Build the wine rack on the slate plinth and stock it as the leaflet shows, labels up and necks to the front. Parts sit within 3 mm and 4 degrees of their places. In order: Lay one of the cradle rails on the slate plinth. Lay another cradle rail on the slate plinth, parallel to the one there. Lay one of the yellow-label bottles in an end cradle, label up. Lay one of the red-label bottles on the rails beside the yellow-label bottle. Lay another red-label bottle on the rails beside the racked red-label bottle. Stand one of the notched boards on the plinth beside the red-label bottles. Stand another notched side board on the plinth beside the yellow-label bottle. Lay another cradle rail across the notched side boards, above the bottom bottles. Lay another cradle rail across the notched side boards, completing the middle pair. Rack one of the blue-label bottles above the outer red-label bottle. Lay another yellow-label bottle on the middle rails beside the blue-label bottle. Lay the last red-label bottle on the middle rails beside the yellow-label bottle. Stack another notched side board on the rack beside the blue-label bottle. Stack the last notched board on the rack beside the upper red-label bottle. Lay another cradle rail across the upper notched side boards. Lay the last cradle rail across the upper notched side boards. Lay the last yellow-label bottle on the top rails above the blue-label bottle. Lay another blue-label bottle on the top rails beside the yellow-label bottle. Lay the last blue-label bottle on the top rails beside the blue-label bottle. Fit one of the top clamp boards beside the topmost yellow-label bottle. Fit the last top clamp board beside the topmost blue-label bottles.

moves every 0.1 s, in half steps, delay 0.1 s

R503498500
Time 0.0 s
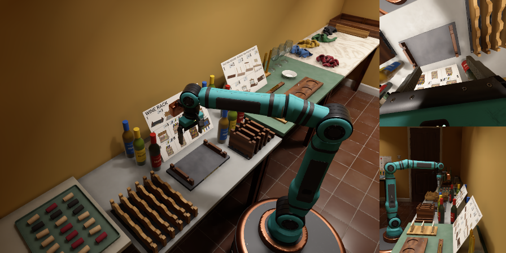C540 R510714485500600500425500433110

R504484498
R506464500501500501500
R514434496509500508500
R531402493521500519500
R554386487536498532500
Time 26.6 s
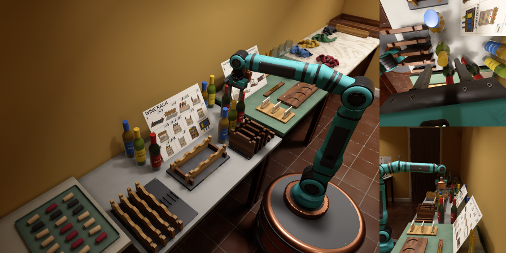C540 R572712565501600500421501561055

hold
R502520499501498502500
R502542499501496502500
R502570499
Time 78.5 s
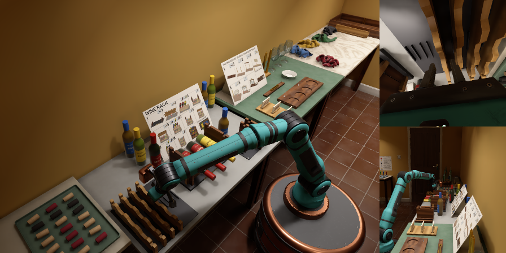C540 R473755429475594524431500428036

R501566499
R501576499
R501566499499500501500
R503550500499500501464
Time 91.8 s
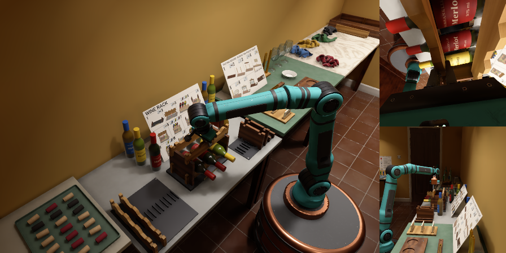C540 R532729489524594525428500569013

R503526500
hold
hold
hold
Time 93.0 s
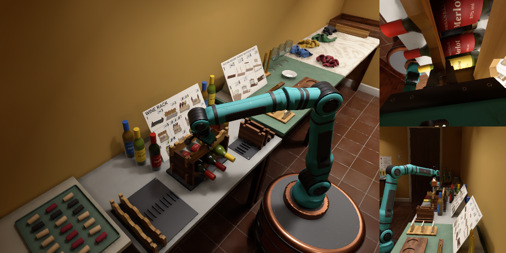C540 R532733489524594525428500569025

hold
R503490500
R503472500
R503444503
R504410513
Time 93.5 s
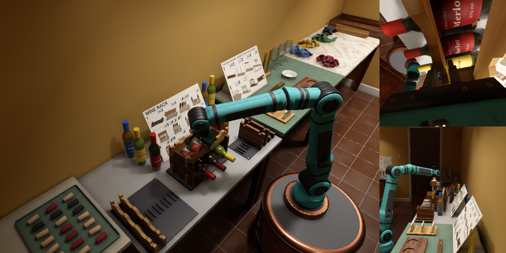C540 R532732489524594525428500569025

R507384533499498501500
R510374565497494503500
R515380599494492506534
R519398631491490505500
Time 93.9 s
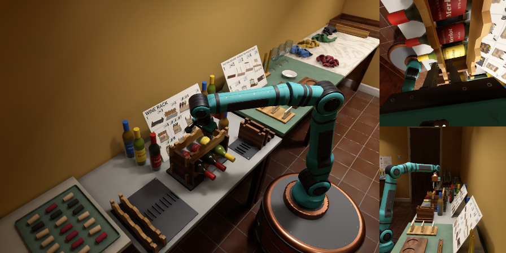C540 R532717494523594524427500568026

R521418649491488505500
R522438661490486507500
R522450667489484509500
R523458669486484512500
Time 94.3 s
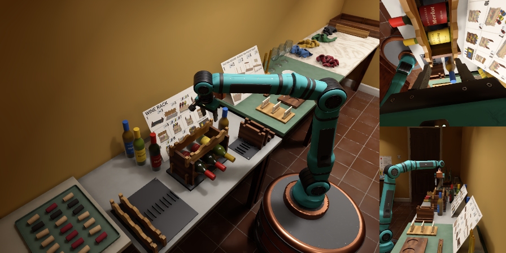C540 R535704519518596520422502563059

R524464672483482514500
R523466672483482514500
R522470673484482515500
R520476674488482514500
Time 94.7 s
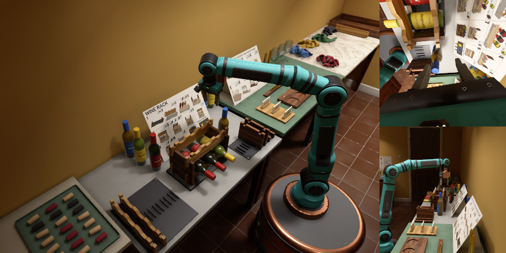C540 R538699544511599512417502556059

R514486676489484512500
R506500677492484510500
R497512677492484507500
R491526676492486507500
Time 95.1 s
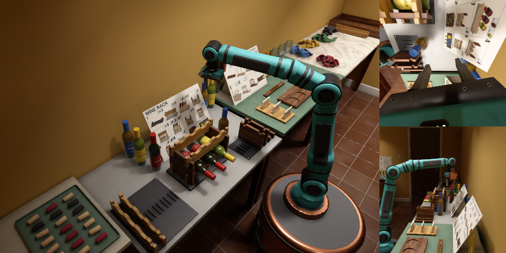C540 R539697566505600507413501549059

R486534674494486506500
R482542672494488505500
R477548668496488504500
R477552660495488503500
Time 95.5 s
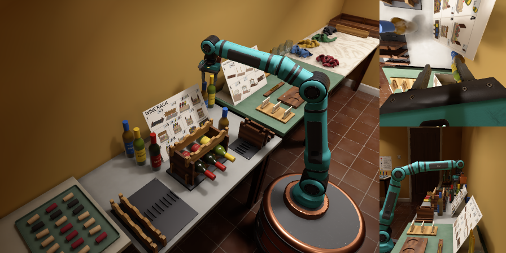C540 R537702592502600503410500543059

R478550643495490503500
R483544613496492502500
R488534579499494503500
R494520544
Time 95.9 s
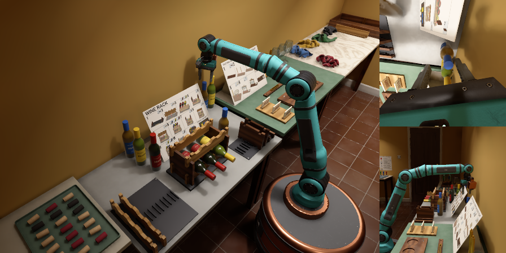C540 R533710612501600500408501538059

hold
R501502508
R501498504500500500500
R503498501
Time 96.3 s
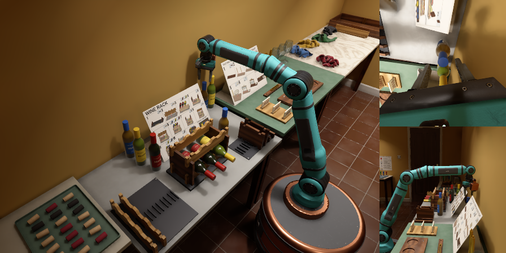C540 R533712616500600500407500537059

hold
R502498499500504500500
R502496499500516500500
R500496500500532500500
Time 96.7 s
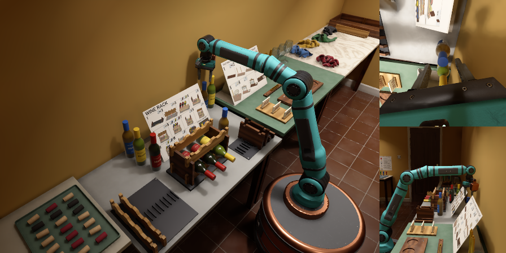C540 R533712616500600500407500538059

R501498502500550500500
R501498502500560500500
R501498502500556500500
R501496502500546500500
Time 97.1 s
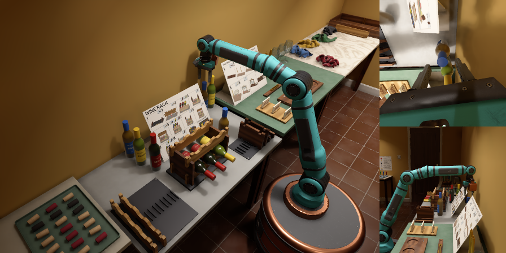C540 R532712617501600500421500561059

hold
hold
hold
hold
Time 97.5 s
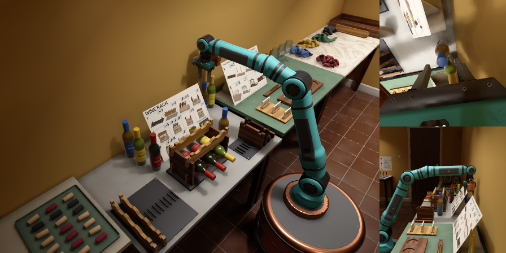C540 R532712617501600500429500570059

hold
R504520499
R504544499500498503500
R504570499
R504580499
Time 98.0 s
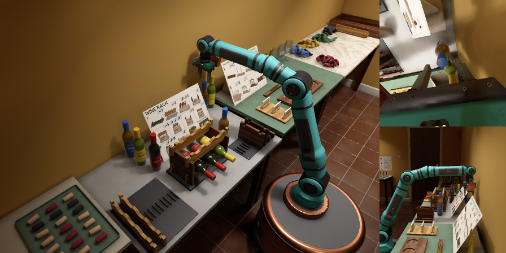C540 R532714617500600500429500570059

R503572497
R503554497500500500460
R503532497500500500460
R501514499500500500460
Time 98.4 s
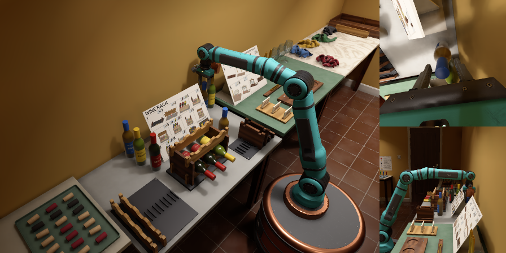C540 R532725617500600500428500570045

R503506500500500500471
R501502501
R501484501
R503462500
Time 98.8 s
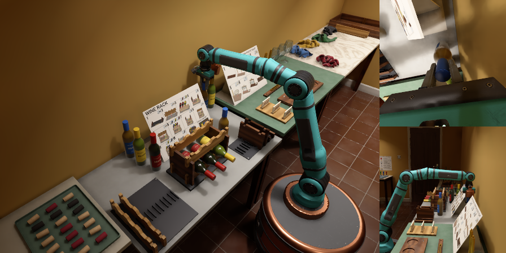C540 R533726617499600500428500570029

R503428500
R506396494500496500500
R509394480497484497500
R516416462494470491500
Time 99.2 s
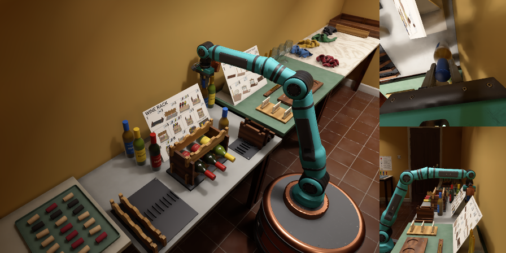C540 R533720617500600499428501570029

R524440441489450486500
R534454423486436478500
R538460412485426474500
R539464406488420470500
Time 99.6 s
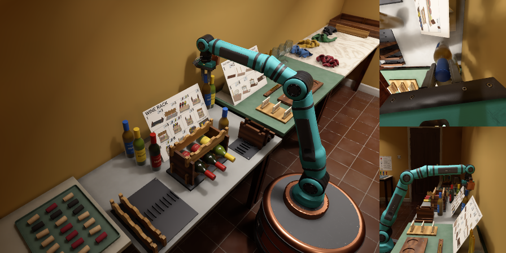C540 R536709608510599495414511550029

R538468404491418469500
R540468405491418467500
R538468404495418466500
R537470407498420466500
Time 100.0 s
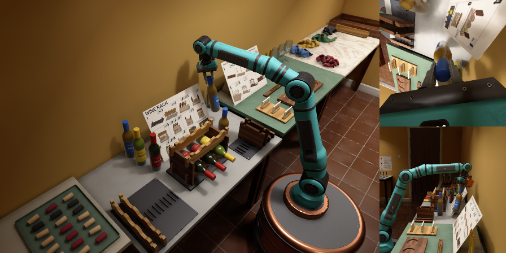C540 R541705596526597497405526516029

R534470406504418466500
R532470405506420464500
R528470405509420465500
R523470403513420466500
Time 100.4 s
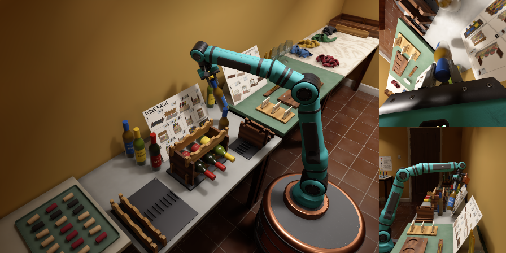C540 R546702583541591512412543478029

R516470399519420466500
R508470393522420469500
R498470383526422469500
R485470374528422471500
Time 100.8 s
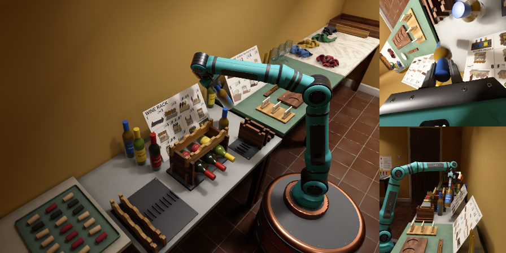C540 R548698568545581538437559450029

R474470366532424473500
R465472359536424475500
R466480354540426480500
R470492348542426484500
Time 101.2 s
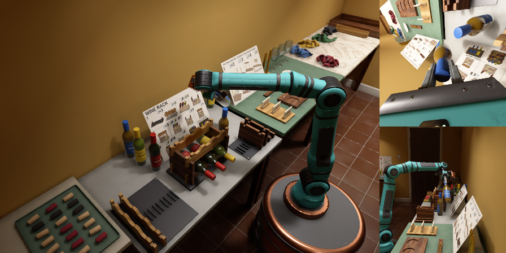C540 R545695550534567566468574441029

R473504342543426489500
R477514336544426493500
R475522329544428497500
R476526328542428502500
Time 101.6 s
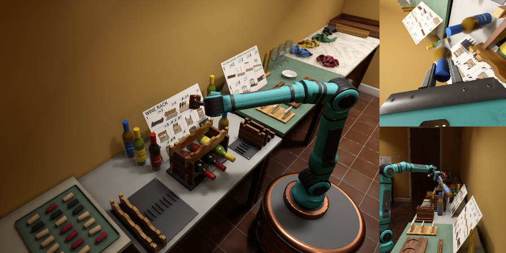C540 R540695527507549587495587451029

R475530326542430506500
R476532323541430510500
R476534323540432516500
R478536321539432517500
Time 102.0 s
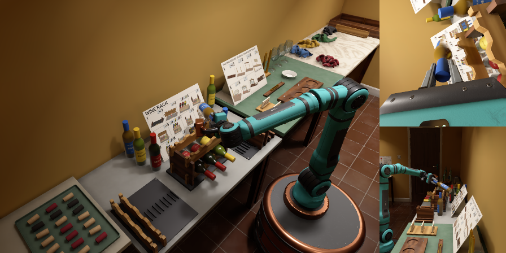C540 R535699501472530591508595471029

R478538327535436520500
R480540339532440521500
R485536368526452520500
R490532403519466515500
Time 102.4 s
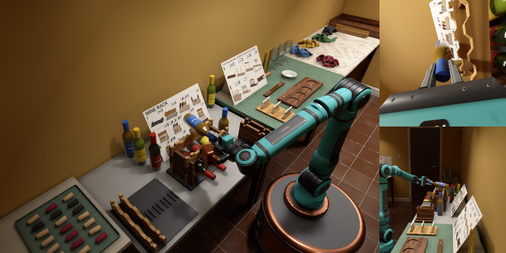C540 R531706473437509577505600493029

R495520442511480511500
hold
hold
hold
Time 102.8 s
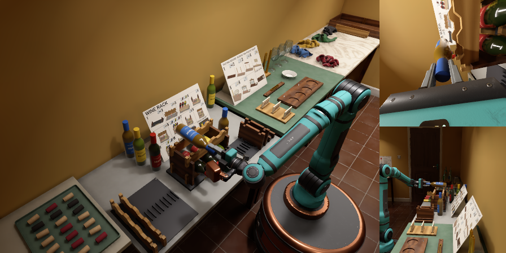C540 R530710463428503570502600498029

hold
R504504498507498505500
R507516497509496504500
R508526496511494502500
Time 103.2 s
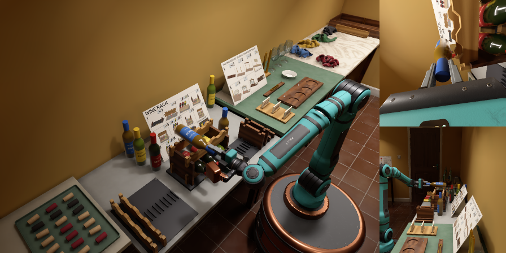C540 R530711463428502569501600498029

R509532495
R506532496508496504500
R505532497
R503528499
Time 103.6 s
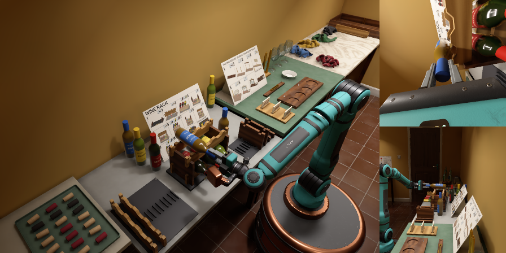C540 R531716462426501567502600501029

R503520500
R503510500
R503504500
hold
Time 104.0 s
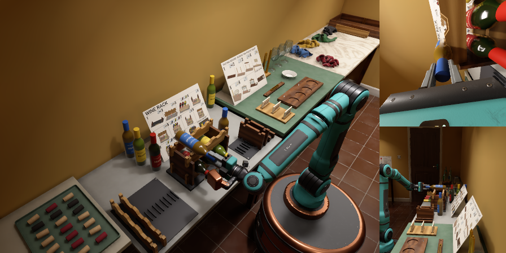C540 R531720462425499567501600503029

hold
hold
R502498500498502498521
hold
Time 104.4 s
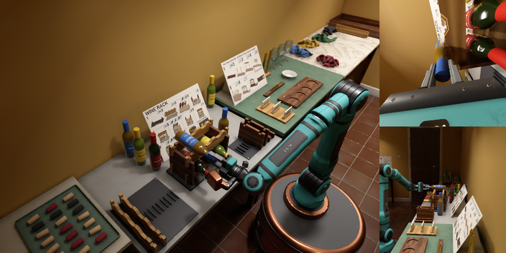C540 R531720462425499567501600503031

hold
hold
R505498497
R519498485
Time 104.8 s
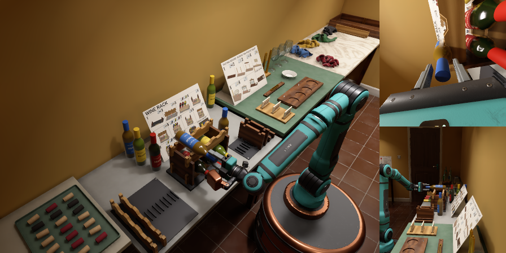C540 R530720462426500567502600502050

R536498472
R560498463499500498500
R582496465498500497500
R608492489493500493500
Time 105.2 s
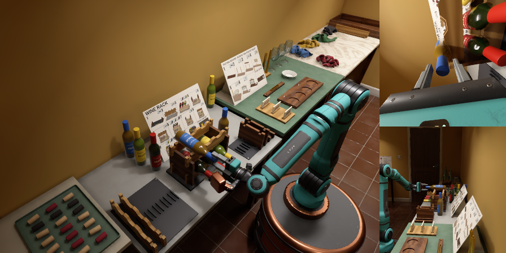C540 R537720457426501567502600502050

R627488524489500488500
R632484568482502481500
R621480604478504477506
R594478634474504473500
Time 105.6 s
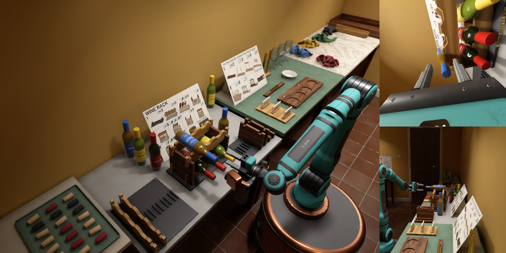C540 R553719461426508567508600496050

R567476655473506471500
R538472666472506471500
R519470669472506471500
R501468668472506474500
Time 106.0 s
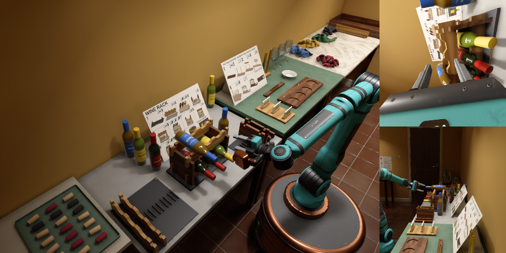C540 R562716484431528567522596483056

R492468666473506476500
R483466663473506478500
R477466662474506477500
R473462660476504476500
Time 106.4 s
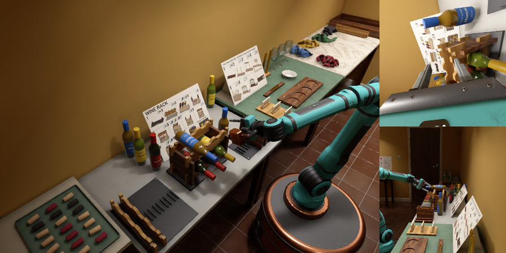C540 R561712508438546563533589469056

R470462660477506478500
R467458662476506478500
R468454665476508478500
R469456667476506479500
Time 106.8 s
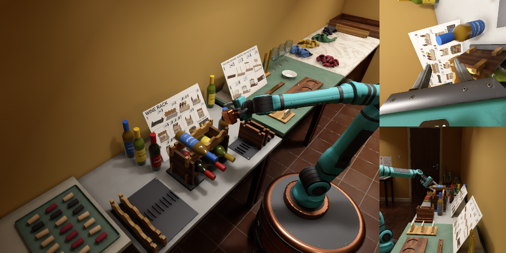C540 R557707532446560558543580457056

R474460670476506479500
R477470672474504478500
R481482675471502475500
R483496675469500472500
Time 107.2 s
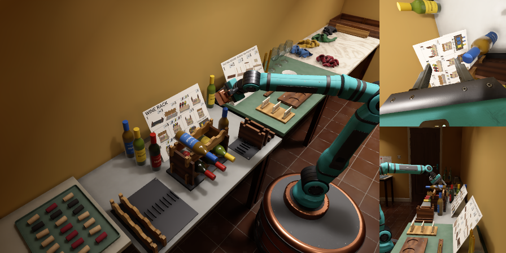C540 R552701560456575549551566445056

R485508673468498470500
R486514672468498470500
R487520673468496470500
R489522673466496469500
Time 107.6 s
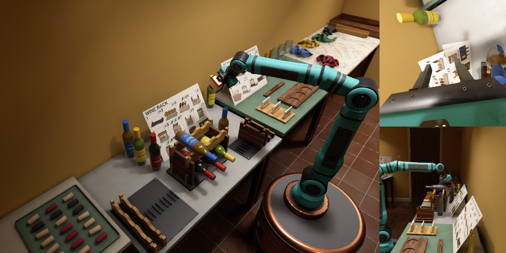C540 R550702582466587537559550437056

R489524673466496469500
R489524671467496468500
R490526670467494468500
R491526664467494468500
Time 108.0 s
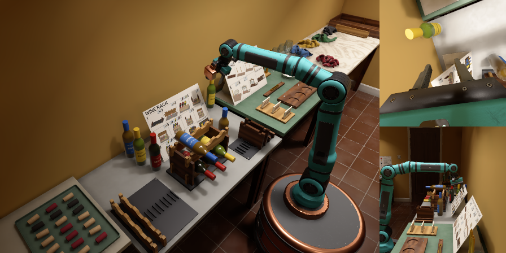C540 R548706608480596520567528431056

R492528657469494469500
R494526633475496472500
R496524602480496477500
R499516565
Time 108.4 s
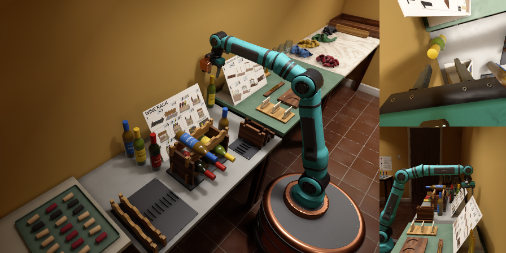C540 R546710630495600504572506431056

R499508534
hold
hold
hold
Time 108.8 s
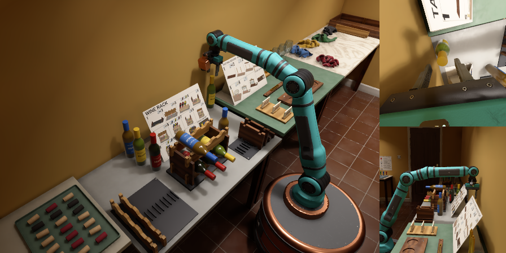C540 R546712636499600500573501431056

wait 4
R500498497
hold
hold
R501496499
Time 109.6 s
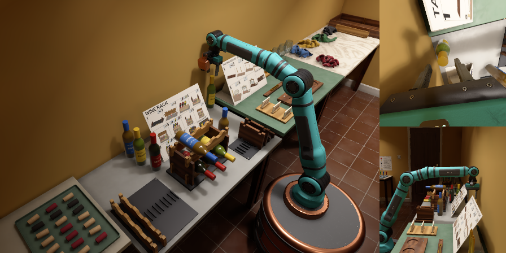C540 R546712636500600500573501431056

hold
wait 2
R503520500499502499500
R503544500499504499500
R503570500
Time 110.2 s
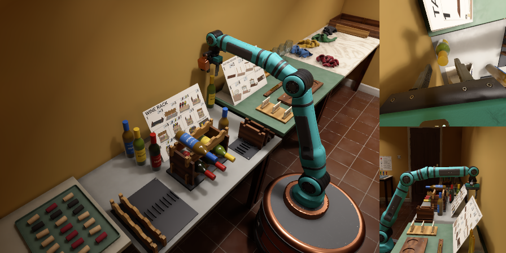C540 R546712637500600500572501431056

R503582500
R501572499
R503554497500500500460
R501532499500500500460
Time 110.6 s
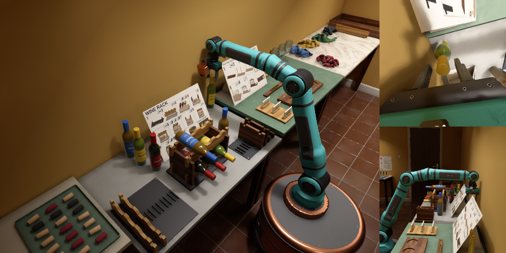C540 R546723637500600500571499430056

R503514497500500500460
hold
R500504500
R500484500
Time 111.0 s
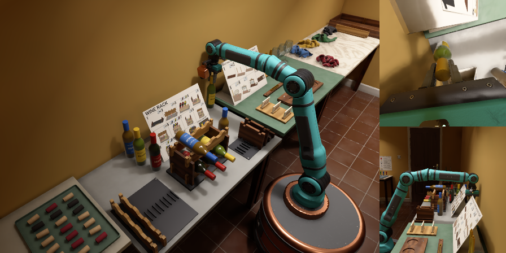C540 R546726637500600500571500430029

R501460499
R503424500
R507394496500504500500
R523392489496518499500
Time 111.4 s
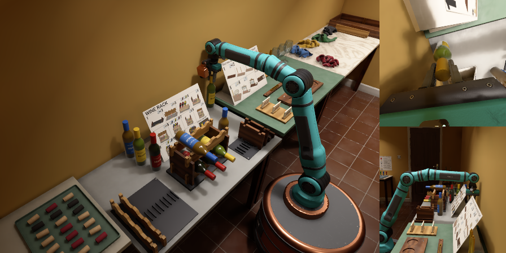C540 R546724637501600499571499430029

R541416482492536494500
R563440473484556490500
R579456466479570487500
R586462461477580487500
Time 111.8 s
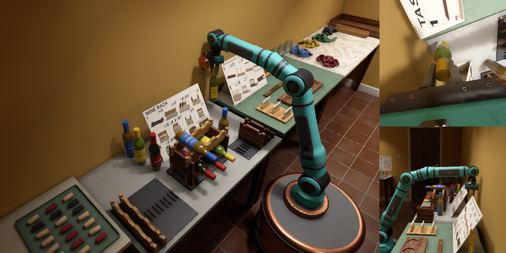C540 R552710634504600493558493419029

R589466457474584488500
R589466457471586490500
R589468456470588493500
R585468460468588496500
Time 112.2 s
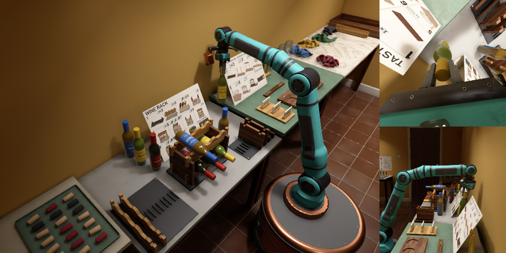C540 R563706629504598480524480405029

R584468459468588500500
R581468462468586503500
R577468467467586507500
R570462473466584511500
